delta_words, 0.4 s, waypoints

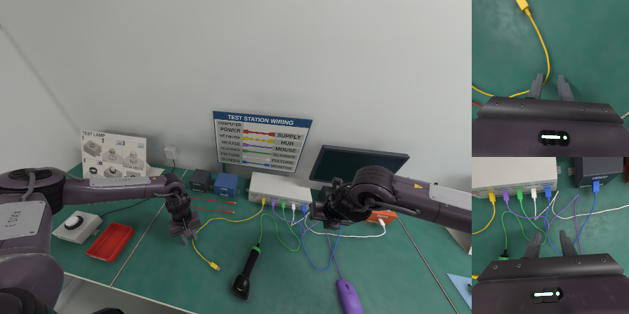R 297 529 297, 8 94 34, 98 0 -22, 36. L -190 680 293, 8 98 -17, -91 0 -41, 28. Base. Camera 709, 0 63 77, 100 0 0

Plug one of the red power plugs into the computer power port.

R right 0 L right 23 up 67 away 26 tipnear 2 ccw 13 tipright 1 B500500500
